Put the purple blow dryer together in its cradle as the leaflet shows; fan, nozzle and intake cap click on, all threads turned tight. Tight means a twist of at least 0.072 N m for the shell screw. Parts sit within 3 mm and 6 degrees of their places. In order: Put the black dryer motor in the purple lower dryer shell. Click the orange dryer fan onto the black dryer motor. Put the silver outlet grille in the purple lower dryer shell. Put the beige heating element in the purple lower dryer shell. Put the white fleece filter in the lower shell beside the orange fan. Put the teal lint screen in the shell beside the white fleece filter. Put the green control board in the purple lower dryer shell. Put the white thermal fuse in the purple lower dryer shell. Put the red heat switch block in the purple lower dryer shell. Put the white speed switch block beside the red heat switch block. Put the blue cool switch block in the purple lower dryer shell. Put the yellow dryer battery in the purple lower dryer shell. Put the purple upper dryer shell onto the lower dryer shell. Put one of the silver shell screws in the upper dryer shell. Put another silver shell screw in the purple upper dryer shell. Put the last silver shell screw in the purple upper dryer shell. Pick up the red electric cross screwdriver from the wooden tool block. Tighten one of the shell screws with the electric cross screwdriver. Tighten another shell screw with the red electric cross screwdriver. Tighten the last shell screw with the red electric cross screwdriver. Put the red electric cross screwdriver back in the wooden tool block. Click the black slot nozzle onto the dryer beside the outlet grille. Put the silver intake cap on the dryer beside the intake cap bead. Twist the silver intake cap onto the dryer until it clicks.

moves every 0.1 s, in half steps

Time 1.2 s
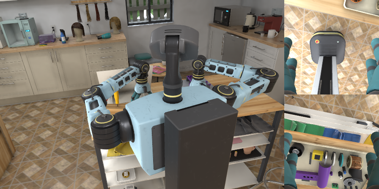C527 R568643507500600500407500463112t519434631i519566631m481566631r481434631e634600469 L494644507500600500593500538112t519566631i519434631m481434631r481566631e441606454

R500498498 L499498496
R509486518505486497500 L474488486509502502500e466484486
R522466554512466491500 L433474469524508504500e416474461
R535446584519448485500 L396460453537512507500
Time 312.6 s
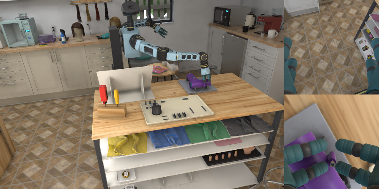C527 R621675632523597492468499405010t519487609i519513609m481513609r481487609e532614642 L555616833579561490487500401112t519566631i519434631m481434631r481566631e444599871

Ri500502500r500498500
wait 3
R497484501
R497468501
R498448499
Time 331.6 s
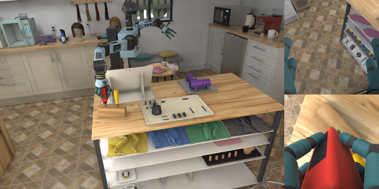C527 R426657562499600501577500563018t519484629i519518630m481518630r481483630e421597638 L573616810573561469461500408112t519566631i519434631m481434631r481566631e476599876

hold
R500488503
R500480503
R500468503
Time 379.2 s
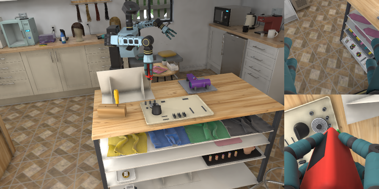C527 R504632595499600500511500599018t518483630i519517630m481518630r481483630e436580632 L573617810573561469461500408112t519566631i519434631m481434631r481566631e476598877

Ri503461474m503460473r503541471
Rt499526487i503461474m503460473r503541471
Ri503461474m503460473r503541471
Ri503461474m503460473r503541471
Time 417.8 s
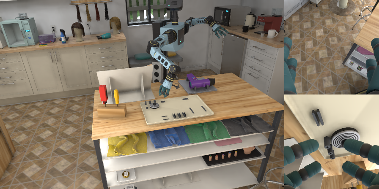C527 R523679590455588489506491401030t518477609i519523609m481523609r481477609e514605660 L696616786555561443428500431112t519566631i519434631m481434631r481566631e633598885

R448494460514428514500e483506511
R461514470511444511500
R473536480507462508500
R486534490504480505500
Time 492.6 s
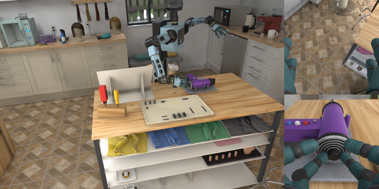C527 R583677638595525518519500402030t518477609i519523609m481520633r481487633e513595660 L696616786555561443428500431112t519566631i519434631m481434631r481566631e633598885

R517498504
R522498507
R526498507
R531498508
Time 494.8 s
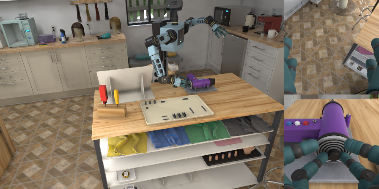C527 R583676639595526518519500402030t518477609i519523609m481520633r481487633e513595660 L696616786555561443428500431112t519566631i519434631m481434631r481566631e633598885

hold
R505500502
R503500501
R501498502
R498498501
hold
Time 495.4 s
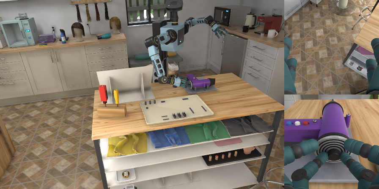C527 R583676638595525518519500402030t518477609i519523609m481520633r481487633e513595660 L696616786555561443428500431112t519566631i519434631m481434631r481566631e633598885

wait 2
R505500502
R512500504
R517498506
R524498506
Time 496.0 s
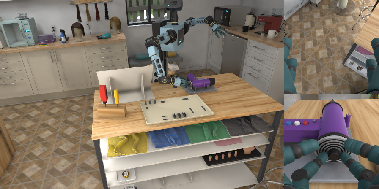C527 R583677638595525518519500402030t518477609i519523609m481521633r481487633e513595660 L696616786555561443428500431112t519566631i519434631m481434631r481566631e633598885

R529498508
R533498509
R533498509
hold
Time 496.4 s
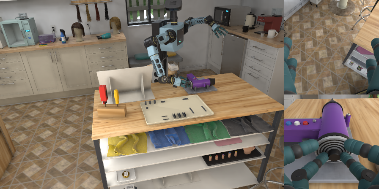C527 R584677639595527518518500402030t518477609i519523609m481521633r481487632e513595660 L695616786555560443428500431112t519566631i519434631m481434631r481566631e633598885

hold
hold
hold
hold
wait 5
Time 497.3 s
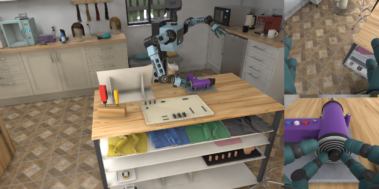C527 R584677639595527518518500402030t518477609i519523609m481521632r481487632e513594660 L695616786555560443428500431112t519566631i519434631m481434631r481566631e633598885

R528498507
R523498504
R518500504
R512500504
R507500502
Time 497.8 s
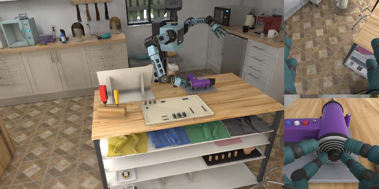C527 R584677638595527518519500402030t518477609i519523609m481521632r481487632e513595660 L695616786555561443428500431112t519566631i519434631m481434631r481566631e633598885

R503500501
hold
hold
hold
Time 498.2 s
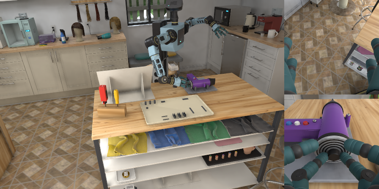C527 R583677638595526518519500402030t518477609i519523609m481520633r481487633e514595660 L696616786555561443428500430112t519566631i519434631m481434631r481566631e633598885

Rm500502500r500492500
Rm500504500r500490500
R503498503m500505500r500491499
Rm500506500r500490499
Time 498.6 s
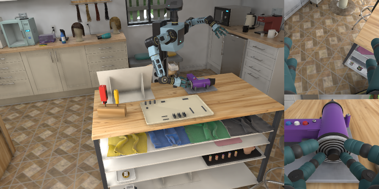C527 R583677638595525518519500402030t519477609i519523609m481522632r481480632e514595660 L696616786555561443428500431112t519566631i519434631m481434631r481566631e633598885

Rr500490500
Rm500505501r500498501
Rm500503502r500503501
Rm500501502r500507501
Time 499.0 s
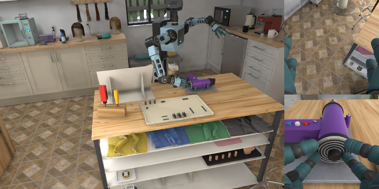C527 R583676639595525518519500402030t518477609i519523609m481524633r481474633e513595660 L696616786555561443428500431112t519566631i519434631m481434631r481566631e633598885

Rm500498502r500509501
Rm500497502r500507500
Rm500495501r500502500
Rm500495499r500499500
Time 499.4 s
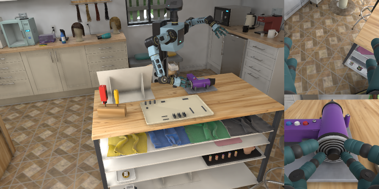C527 R583676638595525518519500402030t518477609i519523609m481522635r481482633e513595660 L696616786555561443428500431112t519566631i519434631m481434631r481566631e633598885

Rm500495497r500498500
Rm500500498r500498500
Rm500502498
R500500504m500503498r500497500
R499500503r500496500
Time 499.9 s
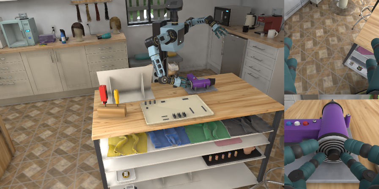C527 R583677638595525518519500402030t519477609i519523609m481522632r481481633e513595660 L696616786555561443428500431112t519566631i519434631m481434631r481566631e633598885

R496500501m500500501r500494500
R496498500m500499501r500493500
R494498500r500496500
R494498500m500499500r500501500
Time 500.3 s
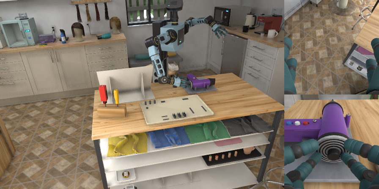C527 R583676638595525519519500402030t518477609i519523609m481522632r481475633e514595660 L696616786555561443428500431112t519566631i519434631m481434631r481566631e633598885

Rm500500499r500503499
hold
hold
R500500500r500500499
R501500497r500500499
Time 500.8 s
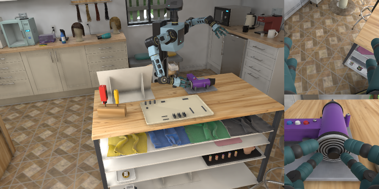C527 R583677638595525519519500402030t518477609i519523609m481522631r481478632e513595660 L696616786555561443428500431112t519566631i519434631m481434631r481566631e633598885

R503498497
R503498497
hold
hold
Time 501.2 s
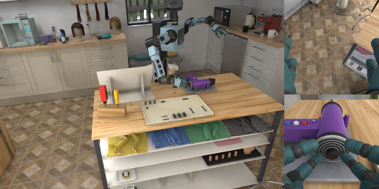C527 R583677637595525519519500402030t518477609i519523609m481522631r481478631e514596660 L696616786555561443428500431112t519566631i519434631m481434631r481566631e633598885

hold
Rm500493500r500507500
hold
hold
hold
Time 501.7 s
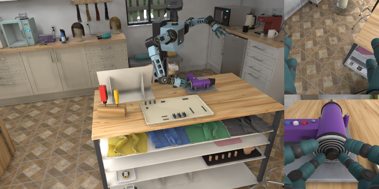C527 R583677637595525519519500402030t518477609i519523609m481517632r481483632e514596660 L696616786555561443428500431112t519566631i519434631m481434631r481566631e633598885

Rm500495499r500505500
R500500500m500493498r500507499
Rm500492497r500509498
Rm500490496r500510497
Rm500490495r500512495
Rm500489495
hold
hold
R498498501
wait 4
R496498500
hold
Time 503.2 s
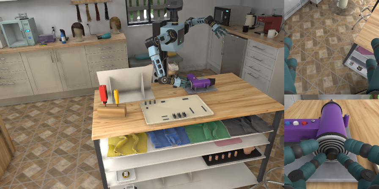C527 R583677637595525519519500402030t518477609i519523609m481516631r481483631e514596660 L696616786555561443428500431112t519566631i519434631m481434631r481566631e633598885

hold
hold
R496498501
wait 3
R496498500
R494498500
hold
R494500500
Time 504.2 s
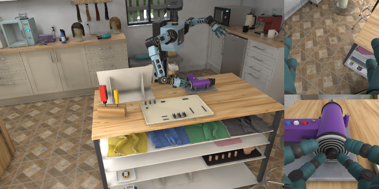C527 R583676637595525519519500402030t518477609i519523609m481516631r481483631e514596660 L696617786555561443428500431112t519566631i519434631m481434631r481566631e633598885

hold
hold
Rm500504502r500499500
R501498502m500508504r500493503
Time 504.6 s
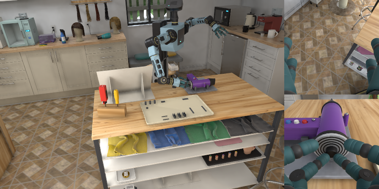C527 R582677637595525518519500402030t518477609i519523609m481512629r481489629e514596660 L696616786555561443428500431112t519566631i519434631m481434631r481566631e633598885

Rm500509504r500489504
Rm500504502r500487504
Rm500507500r500491499
Rm500505499r500494498
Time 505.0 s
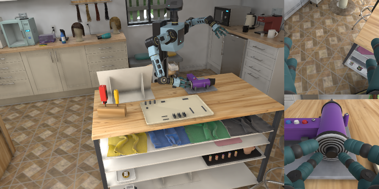C527 R582677637595525519519500402030t518477609i519523609m481520632r481477632e514596660 L696616786555561443428500431112t519566631i519434631m481434631r481566631e633598885

Rr500499498
Rr500501499
Rr500502500
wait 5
R501496504
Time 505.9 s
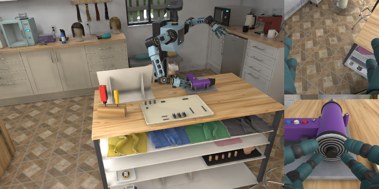C527 R582677637595525519519500402030t518477609i519523609m481523631r481477631e514596660 L696616786555561443428500431112t519566631i519434631m481434631r481566631e633598885

R502494506
R505494507
R507494506
R510496505
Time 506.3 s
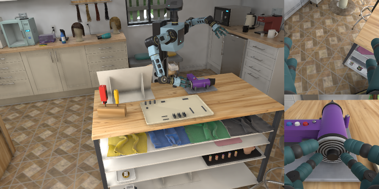C527 R583676638595525518519500402030t518477609i519523609m481523631r481477631e513595660 L696616786555561443428500431112t519566631i519434631m481434631r481566631e633598885

R512498504
R512498504
R512498504
R515498505
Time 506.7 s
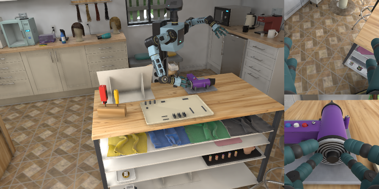C527 R584676638595525518519500402030t518477609i519523609m481523631r481477631e513595660 L696616786555561443428500431112t519566631i519434631m481434631r481566631e633598885

R517498506
R517498506
hold
Rm500500501r500500501
hold
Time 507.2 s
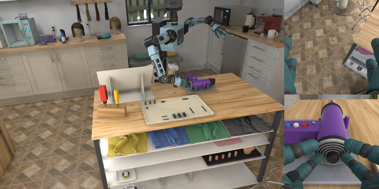C527 R584676638595526518519500402030t518477609i519523609m481523631r481478631e513595660 L695616786555561443428500431112t519566631i519434631m481434631r481566631e633598885

hold
R522498507
R526498507
R533498507
R535500508
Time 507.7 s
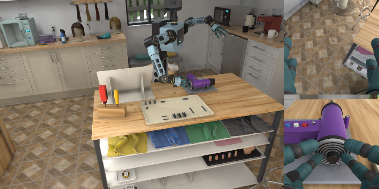C527 R584676638595527518519500402030t518477609i519523609m481523631r481478631e513594660 L695616786555560443428500431112t519566631i519434631m481434631r481566631e633598885

R536500510r500499501
Rm500499501
Rr500499502
Rm500499502
Rm500498502r500500502
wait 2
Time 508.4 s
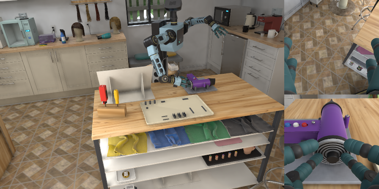C527 R584676638595527517518500402030t519477609i519523609m481523631r481478631e513594660 L695616786555560443428500431112t519566631i519434631m481434631r481566631e633598885

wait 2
R531500508
R524500506
R519500506
R515500505
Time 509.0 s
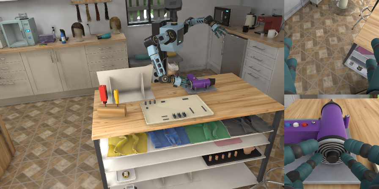C527 R584676638595527518518500402030t518477609i519523609m481522631r481477631e513594660 L695616786555561443428500431112t519566631i519434631m481434631r481566631e633598885

R508500505
R503500503m500500499r500500499
R501500502m500501499r500500499
R496500501m500500498
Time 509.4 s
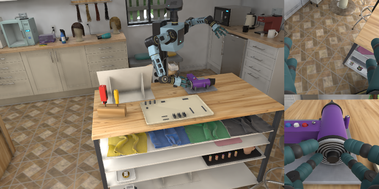C527 R584676638595526518519500402030t518477609i519523609m481523631r481478631e514594660 L696616786555561443428500430112t519566631i519434631m481434631r481566631e633598885

R492500501r500499499
R487498499r500499500
R480498499m500500501
R478498498r500500501
